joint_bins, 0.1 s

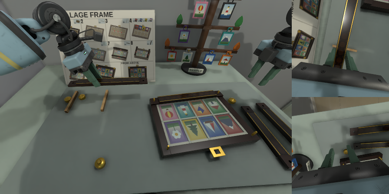R joints 139 62 -86 80 92 -104 106, 567 -468 113, 0 -1 -100, -100 -5 0, 40. L joints 130 28 -77 72 -80 93 -47, 637 133 102, -1 -29 -96, -100 5 -1, 30. Torso joints 221. Base. Camera 252 -9 372, 71 -8 -70, -11 -99 0

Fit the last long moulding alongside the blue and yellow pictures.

128 130 129 120 125 127 118 92 128 126 128 142 127 125 145 59 128 128 128 128
